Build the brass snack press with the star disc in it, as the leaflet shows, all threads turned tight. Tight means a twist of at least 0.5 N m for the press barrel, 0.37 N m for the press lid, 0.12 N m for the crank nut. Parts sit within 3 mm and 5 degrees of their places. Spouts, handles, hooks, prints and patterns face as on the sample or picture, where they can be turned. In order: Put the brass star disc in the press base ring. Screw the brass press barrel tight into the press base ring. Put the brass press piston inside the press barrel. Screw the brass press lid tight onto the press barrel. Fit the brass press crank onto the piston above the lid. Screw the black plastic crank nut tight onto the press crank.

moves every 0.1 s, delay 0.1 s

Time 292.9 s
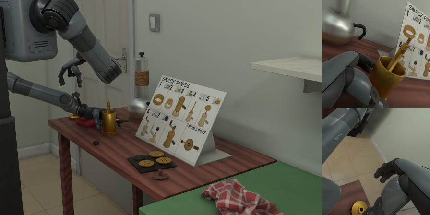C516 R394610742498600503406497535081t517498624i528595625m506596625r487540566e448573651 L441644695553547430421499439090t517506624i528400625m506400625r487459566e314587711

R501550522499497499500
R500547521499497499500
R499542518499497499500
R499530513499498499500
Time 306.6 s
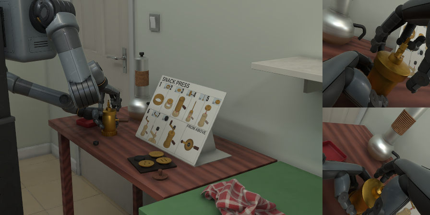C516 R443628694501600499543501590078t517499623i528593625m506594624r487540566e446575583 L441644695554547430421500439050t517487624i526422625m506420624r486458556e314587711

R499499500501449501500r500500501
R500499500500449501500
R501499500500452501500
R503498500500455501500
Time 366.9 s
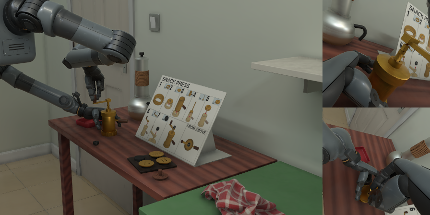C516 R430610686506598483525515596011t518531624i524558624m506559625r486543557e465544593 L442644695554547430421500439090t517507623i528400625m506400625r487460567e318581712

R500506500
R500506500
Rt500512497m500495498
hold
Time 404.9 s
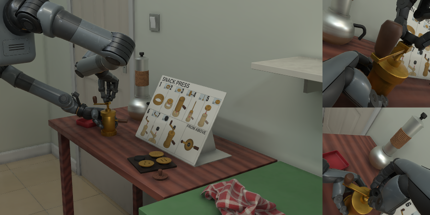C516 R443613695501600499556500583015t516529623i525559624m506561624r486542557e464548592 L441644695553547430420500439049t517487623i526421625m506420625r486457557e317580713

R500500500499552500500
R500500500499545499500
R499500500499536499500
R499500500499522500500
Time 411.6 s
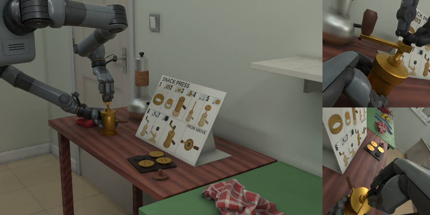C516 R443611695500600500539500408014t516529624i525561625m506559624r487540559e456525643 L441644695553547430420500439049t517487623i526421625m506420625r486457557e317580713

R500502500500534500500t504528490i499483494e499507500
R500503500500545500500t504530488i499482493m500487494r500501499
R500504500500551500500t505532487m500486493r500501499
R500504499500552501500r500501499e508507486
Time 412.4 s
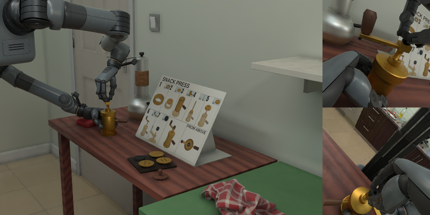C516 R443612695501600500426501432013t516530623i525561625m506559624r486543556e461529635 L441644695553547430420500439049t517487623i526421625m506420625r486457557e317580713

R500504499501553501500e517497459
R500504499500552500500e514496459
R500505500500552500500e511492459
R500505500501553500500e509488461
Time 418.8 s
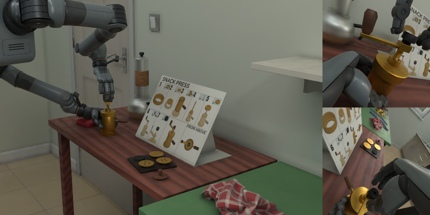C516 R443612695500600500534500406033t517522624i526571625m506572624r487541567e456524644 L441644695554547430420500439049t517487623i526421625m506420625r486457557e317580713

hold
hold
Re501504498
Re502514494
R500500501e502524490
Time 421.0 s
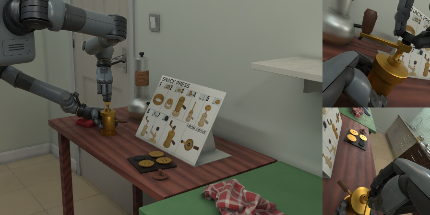C516 R443612695500600500485500401015t516529623i525560625m506561624r487541566e457534639 L441644695554547430420500439049t517487623i526421625m506420625r486457557e317581713

R500503499500551500500t504530488i499482493m500486493r500500497e508507484
R499503499500552501500r500500497
R499503500500552501500m500487494r500500497
R499503500500551500500r500500497e514504466
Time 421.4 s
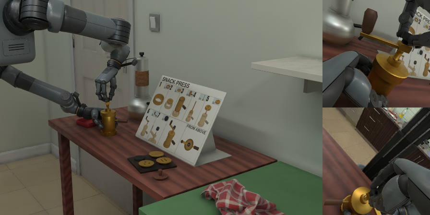C516 R443613694500600500421500439013t515530623i525559625m506561624r487541562e461537630 L441644695553547430420500439049t517487623i526421625m506420625r486457557e317581713

R499503500500551500500t506529489r500500497
R499504500501551500500e514499457
R500503500501552500500r500501498e513496455
R500503500500552501500
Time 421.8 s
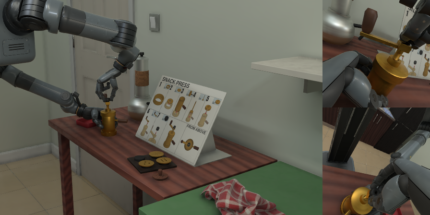C516 R443613695501600500400501500013t516530623i525559625m506560624r487541559e466537618 L441644695553547430420500439049t517487623i526421625m506420625r486457557e317580713

R500504500500551501500
R501504500501547500500r500501499e505488463
R501504499501543499500
R500504499500541499500e499500472
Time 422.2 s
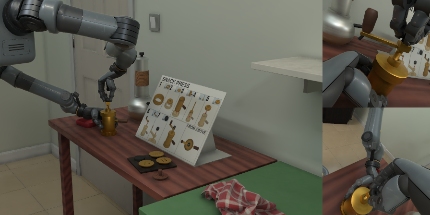C516 R443613695501600499425501566013t516530623i525559625m506560624r487542557e469533601 L441644695553547430420500439049t517487623i526421625m506420625r486457557e317581713

R499504500500540500500e493521469
R500504500501540500500e488533471
R500503500501542500500
R500503500501544499500
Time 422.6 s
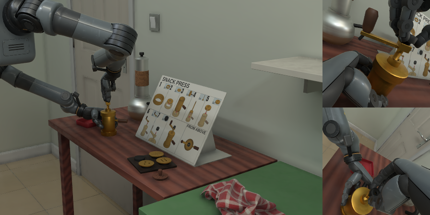C516 R443613695500600499475501597013t516530623i525559625m506560624r486543557e467538589 L441644695553547430420500439049t517487623i526421625m506420625r486457557e317581713

R500504500500548499500
R500504500500551499500
R501503500500552499500
R501503500500552499500e474541523
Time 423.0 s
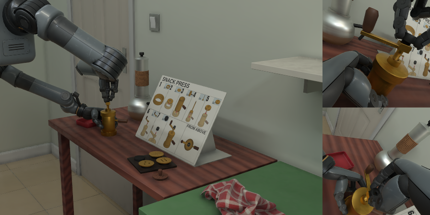C516 R443614695500600499544501590013t516530623i525559625m506560624r486543557e458557585 L441644695553547430420500439049t517487623i526421625m506420625r486457557e317581713

R501503500500551499500
R501503499499551499500
R500503499499545499500e472526536
R499503499499536499500
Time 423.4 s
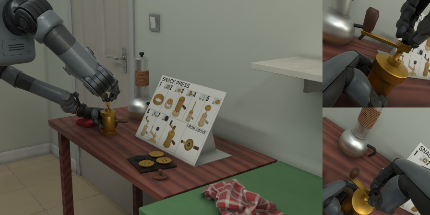C516 R443614695499600500593501536013t516530623i525559625m506560624r486543557e446573597 L441644695553547430420500439049t517487623i526421625m506420625r486457557e317581712

R500503499499522499500
hold
hold
R500503499499500500500
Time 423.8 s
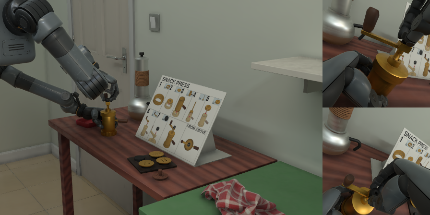C516 R443614695500600500599500510013t516530623i525559625m506560624r486543557e440578605 L441644695553547430420500439049t517487623i526421625m506420625r486457557e317581712

Rt505526490i499484494m500489495
R500501499t502512497i499493498m500495498
R500499499t500499500i500501500m500501500
R500498499
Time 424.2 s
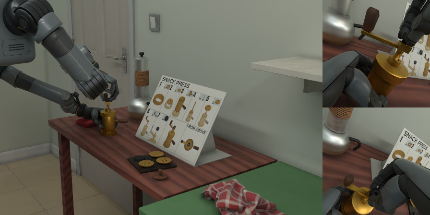C516 R443614695500600500600500510015t516529623i525560625m506561624r486543557e440578605 L441644695553547430420500439049t517487623i526421625m506420625r486457557e317581712

Rt500499500i500501500m500501500
R500499500500491500500t500499500i500502500m500502500
R500499500500480500500t500497500i500503500m500503500
R500499500500467500500t500492500i501512499m500510500r500499504e523482474
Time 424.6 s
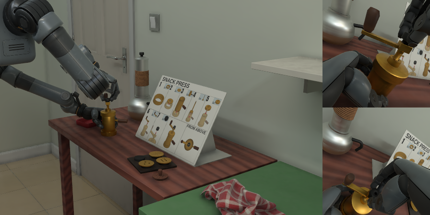C516 R443613695500600499598500519020t516527623i525562625m506564624r486543557e441577604 L441644695553547430420500439049t517487623i526421625m506420625r486457557e317581712

R500500500500456500500t501494500i501509499m500508500r500499505
R500500499500450500500t501498500m500505500r500499505
R499500499500449500500i500501500r500499505e528463467
R499499500501448500500t500501500r500499504
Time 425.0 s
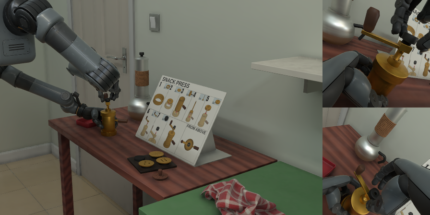C516 R443613694501600498567501574034t517521623i526572624m506572624r487541562e451568592 L441644695553547430420500439049t517487623i526421625m506420625r486457557e317581713

R500499500501448501500r500499503
R500499500500449501500
R500499500500451501500r500500501
R501499500501454501500
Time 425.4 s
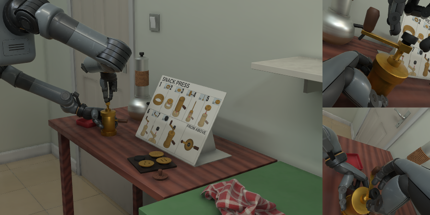C516 R443613694502600499498501600033t517522623i526572624m506572624r487540566e462550585 L441644695553547430420500439049t517487623i526421625m506420625r486457557e317581713

R502499500501457501500
R502499500500460500500
R501499500499459500500
R499499500499458501500
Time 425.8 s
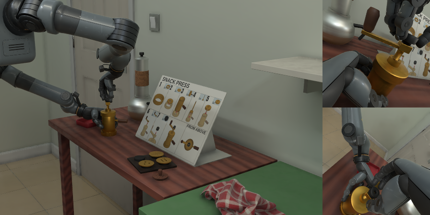C516 R444613694502600500440501580033t517522623i526572624m506572624r487540567e468534593 L441644695553547430420500439049t517487623i526421625m506420625r486457557e317581713

R499498501500455501500
R499499501500451501500
R499499501499448501500
R500499500499448500500
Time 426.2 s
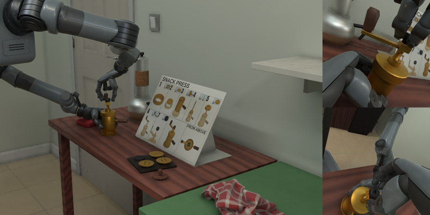C516 R443612695501600501403500524033t517522623i526572624m506572624r487540567e468536606 L441644695553547430420500439049t517487623i526421625m506420625r486457557e317581712

R500500500499448500500
R500500500499448500500e486499545
R500500500499449499500
R501499500499449499500
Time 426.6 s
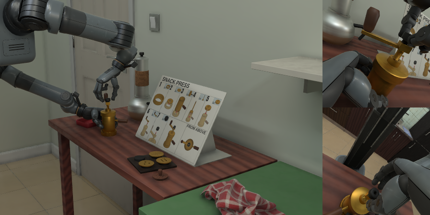C516 R443612695499600501413500451033t517522623i526572624m506572624r487540567e463538625 L441644695553547430420500439049t517487623i526421625m506420625r486457557e317581712

R501499500499448499500e486495530
R501499501500448499500e489490525
R500500501500448499500e492482521
R500500500500449499500e494477520
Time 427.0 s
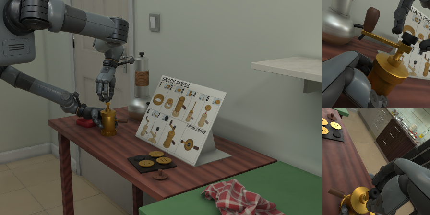C516 R443612695499600501471501404033t517522623i526572624m506572624r487540567e458536637 L441644695553547430420500439049t517487623i526421625m506420625r486457557e317581712

R501500500499455499500e496476514
R501500500499464499500
R500500500500477500500
hold
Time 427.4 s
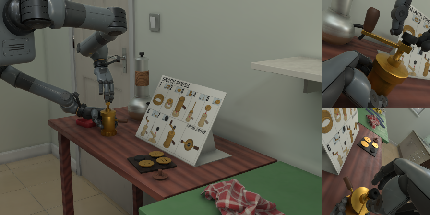C516 R443612695500600500531500405033t517522623i526572624m506572624r487540567e456527643 L441644695553547430420500439049t517487623i526421625m506420625r486457557e317581712

R500500500500498500500
hold
hold
Rt500505500i500496500m500495500
R500499500
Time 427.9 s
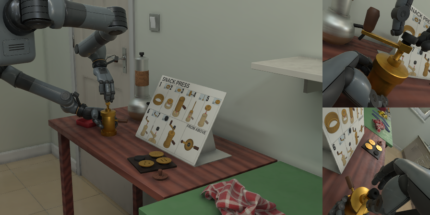C516 R443612695500600500535500406033t517522623i526572624m506572624r487540567e456527643 L441644695553547430420500439049t517487623i526421625m506420625r486457557e317581712

Ri500496500m500495500
Rt500504500i500496500m500495500
Ri500496500m500495500 Lt506457486i499522495
Rt500499500i500496500m500495500
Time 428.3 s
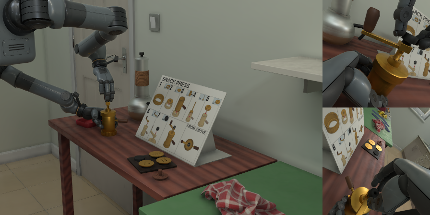C516 R443612695500600500535500406023t517527624i525567624m506565624r487540567e456527643 L441644695553547430420500439049t517487623i526421625m506420625r486457557e317581712

R500500500i500496500m500495500
R500500500501500499500i500496500m500501500
R500501500i500495500m500501500
R500503500500500500500i500495500
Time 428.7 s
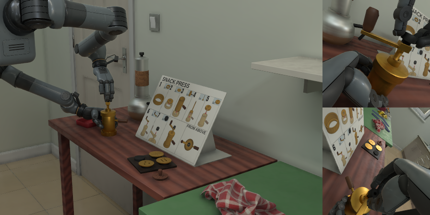C516 R443612695500600500535500406019t517525624i525562625m506561625r487540567e456527643 L441644695553547430420500439049t517487623i526421625m506420625r486457557e317581713

R500503500500506500500t501510498i500497498m500495498
R500503500500516500500t502520495i499493497m500490496r500500497
R500502500500528500500t503528490i499489495m500487494
R500502500500537501500t503528490i499487495m500486494r500500497e500505499
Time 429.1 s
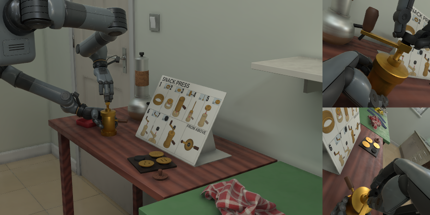C516 R443613695501600501525501403015t517528623i525560624m506561624r487540566e456528643 L441644695553547430420500440049t517487623i526421625m506420625r486457557e317581713

R500503500500542501500t504530488i499485494m500484493r500500497
R499503500500544500500t504533485i499483493m500482491r500500497
R499503499500544500500t505537483i498481492m500480490r500500497
R499504500500544500500r500500497e510504481
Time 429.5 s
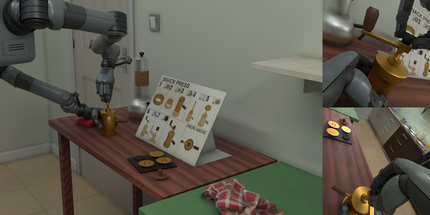C516 R443613695501600500467501406013t517530623i525559624m506561624r487540562e457531640 L441644695553547430420500439049t517487623i526421625m506420625r486457557e317581713

R499505500500545501500e512502477
R499505500501545501500r500501498e513504475
R500506500501544500500e514502470
R500506501500544500500e513500467
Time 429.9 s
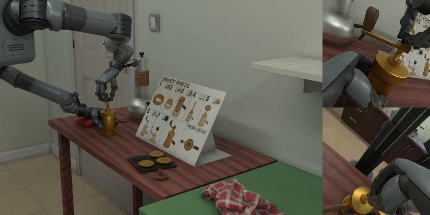C516 R443613695500600500416501446013t517530623i525559624m506561624r487541558e462532631 L440644695553547430420500439049t517487623i526421625m506420625r486457557e317581713

R500506500500545501500r500501499e512501466
R500507501500544501500e510499464
R500507501501544500500e509495464
R500507500501545500500e508491465 Le497505495
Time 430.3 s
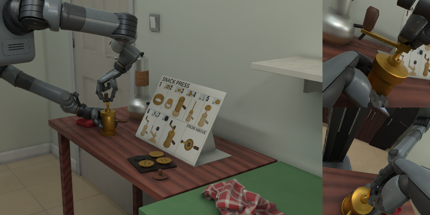C516 R443613695500600500400500507013t517530623i525559624m506560624r487542557e467530617 L440644695553547430420500439049t517487623i526421625m506420625r486457557e317580713

R501507500500544500500e506488470
R502508500500542500500e504486476
R502508500500538500500
R501507499500533500500
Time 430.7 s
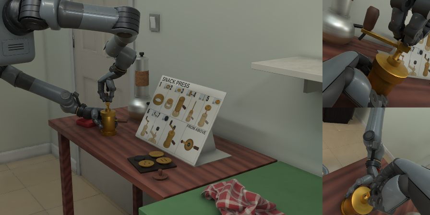C516 R443613695501600500429501571013t517530623i525559624m506560624r487542557e471522602 L440644695553547430420500439049t517486623i526421625m506420625r486457557e317581713

R501507500500530500500
R500507500500530501500e496528475
R500507499500533501500t505538482m500482491r500501499e492544469
R501507499501537500500
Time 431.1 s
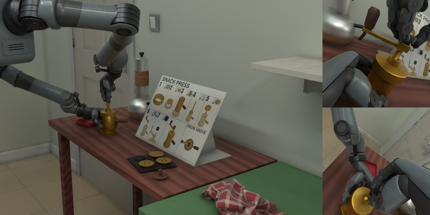C516 R443613695501600499462501592013t517530623i525558624m506560624r487542557e470525596 L440644695553547430420500439049t517487623i526421625m506420625r486457557e317581713

R502507500501541499500
R502507500500544500500
R502507499500545500500e484541500
R502507499500545499500e484538509
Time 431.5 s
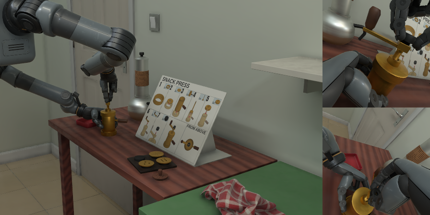C516 R443614695500600500519500598013t516530623i525558624m506561624r486543556e465544588 L440644695553547430420500439049t517486623i526421625m506420625r486457557e317581712

R502507499500545499500t508538482i499484493m500480490e482537517
R502507499499545500500e481535524
R502506498499545500500e479533528
R502507498499544500500e480527531
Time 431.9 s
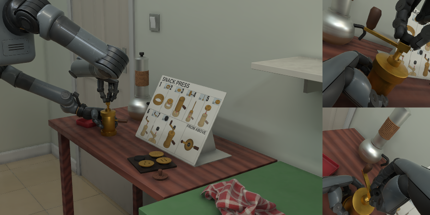C516 R443614695501600500575499566013t514530623i524558624m506561624r486543556e458559594 L440644695554547430420500439049t517487623i526421625m506420625r486457557e317581712

R501506498499537500500e483519529
R500506498499528500500e485515523
R501506498499520500500e487512516
R500506498499515500500t510537482e489509511
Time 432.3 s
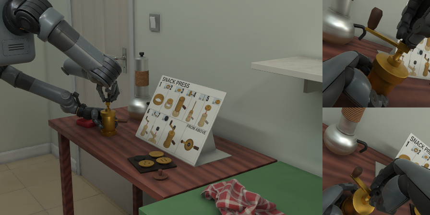C516 R443614695501600500598499519013t514530623i524558624m506562624r486543556e451567605 L440644695553547430420500439049t517487623i526421625m506420625r486457557e317581712

R500506498499509500500
hold
hold
R500502499t507529489i499488495m500484493
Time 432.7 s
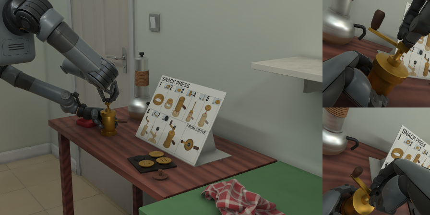C516 R443614695501600500600499504013t515530623i524558624m506561624r486543556e448570608 L440644695554547430420500439049t517487623i526421625m506420625r486457557e317581713

R500499499t502510497i500496498m500494498
Rt499500500i500499500m500501500
R500500499500498500500t499499500i500500499m500501500
R500499499500488500500t499499500i500501500m500502500
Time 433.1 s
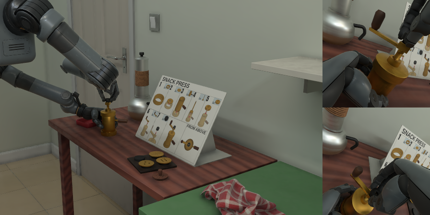C516 R443614695500600499600500504016t515529623i525559624m506562625r486543556e448570609 L441644695553547430420500440049t517487623i526421625m506420625r486457557e317581712

R500500500500476500500t500499500i500502500m500502500
R500500500500463500500t500496499i501506500m500505499r500499502e523477474
R499500500500453500500t501493500i501510501m500507500r500499505
R499499499500448500500t502493500r500499505
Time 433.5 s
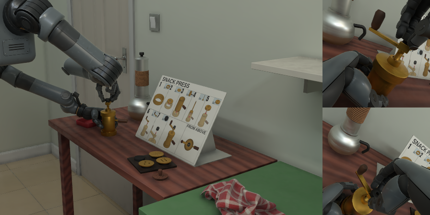C516 R443614695501600499590500544024t515525623i525564624m506567624r487542557e457561598 L441644695553547430420500439049t517487623i526421625m506420625r486457557e316581712

R499498500500448500500t502497501r500499505e521461468
R499499499500448500500t501500500r500499505
R500499500501448501500t500502500i500501500r500499504
R499500499501448501500r500499503e516456496
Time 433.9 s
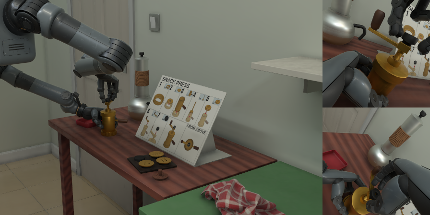C516 R443614695502600498543501590034t517520623i526571625m506571625r487541563e463549590 L441644695554547430420500439049t517487623i526421625m506420625r486457557e317581712

R500499500500450501500
R501498500500457501500 Lt504457487i499522496
R501497501501465501500
R501499500500469501500
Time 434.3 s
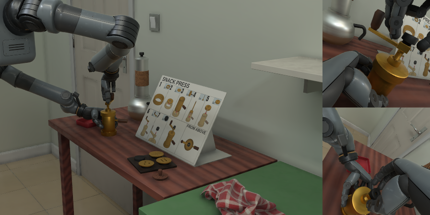C516 R443613695501600499474501596033t517522623i526571625m506571625r487540566e469530592 L441644695553547430420500439049t517487623i526421625m506420625r486457557e317581712

R502499500500469500500
R500499500500468500500e500500518
R499499500500468500500
R498499499499464501500
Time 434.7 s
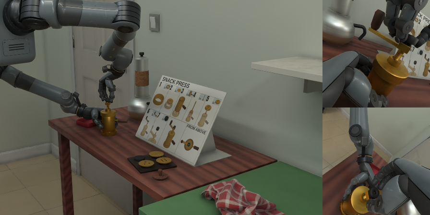C516 R444613695502600501433501575033t517522623i526571625m506571625r487540566e471522602 L441644695554547430420500439049t517487623i526421625m506420625r486457557e317581712

R500498500499457500500
R500499500500451500500
R500500501500448500500e490511543
R500500500499448500500
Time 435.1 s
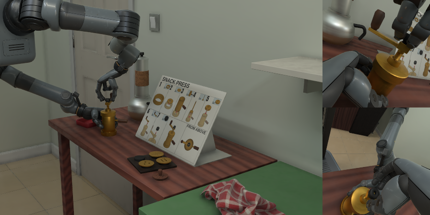C516 R443612695500600501401500514033t517522623i526571625m506571625r487540566e468530617 L441644695553547430420500439049t517487623i526421625m506420625r486457557e316581712

R501499500499448499500
R501499500499447499500e483502541
R501500500499447499500
R501500501500448499500e484497532
